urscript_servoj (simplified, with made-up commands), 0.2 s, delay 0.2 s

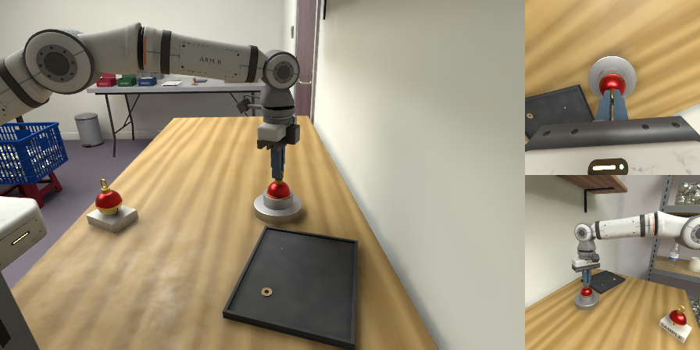R joints -21 59 41 0 79 39, 743 264 975, 0 1 -100, 31 95 1, 4. Torso joints 483. Camera 803 -369 1272, -13 89 -43, 99 14 -1
servoj([-0.3663, 1.0318, 0.7202, 0.0066, 1.3859, 0.6773])
rq_move(246)
set_torso([0.483])

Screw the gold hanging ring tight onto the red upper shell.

servoj([-0.3666, 1.0298, 0.7179, 0.0034, 1.3952, 0.6886])
rq_move(174)
